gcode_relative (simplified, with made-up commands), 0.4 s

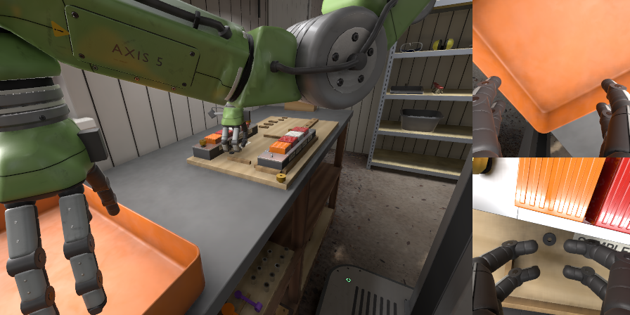R 546 89 881, 0 -1 -100, 25 -97 1, 29, tips 19 -22 131, 18 22 131, -18 22 130, -18 -22 131. L 413 598 967, 0 0 -100, 83 -56 0, 126, tips 18 74 147, 18 -74 147, -18 -74 147, -18 74 147. Base. Camera 156 652 1152, 52 -75 -40, -83 -55 -6

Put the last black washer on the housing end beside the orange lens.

T1 G91 G1 X0.2 Y0.8 Z-4.2 A0.0 B0.0 C0.0 S28.4
